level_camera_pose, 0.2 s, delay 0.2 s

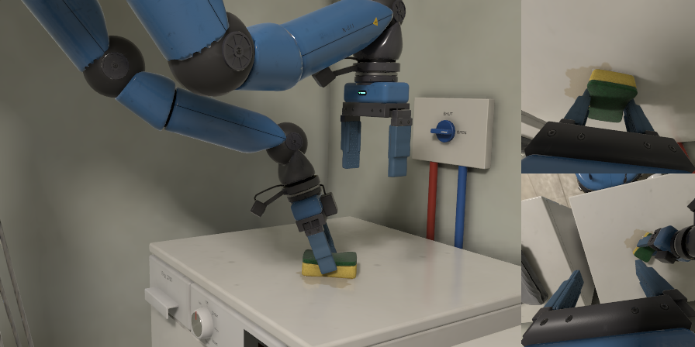R 171 113 885, 0 100 0, -51 0 86, 94. L 124 304 1024, 35 94 -6, 17 0 99, 57. Camera 327, 0 14 99, 100 -1 0
R543528471500600500449500586094 L531576506535594494517500599057

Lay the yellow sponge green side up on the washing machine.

L528576488535594494517500599055
